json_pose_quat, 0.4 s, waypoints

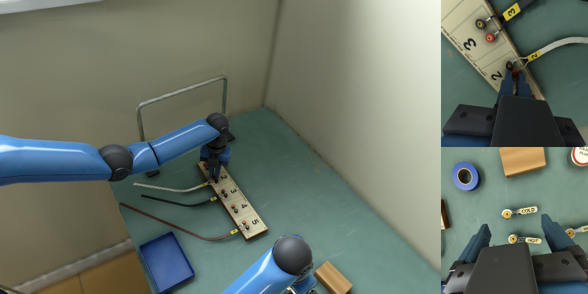R 597 -288 93, 29 -4 -96, -10 -100 1, 94. L 701 152 37, 0 0 -100, -59 81 0, 11. Camera 210 -399 888, 49 52 -70, 76 -64 5
{"right": {"position": [0.597, -0.288, 0.093], "rotation": [0.012, 0.988, -0.048, 0.149], "gripper": 0.094}, "left": {"position": [0.701, 0.152, 0.037], "rotation": [0.000, -0.311, 0.950, 0.000], "gripper": 0.011}}

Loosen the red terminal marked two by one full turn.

{"right": {"position": [0.597, -0.288, 0.094]}, "left": {"position": [0.691, 0.156, 0.036], "rotation": [0.001, -0.712, 0.702, 0.000], "gripper": 0.000}}
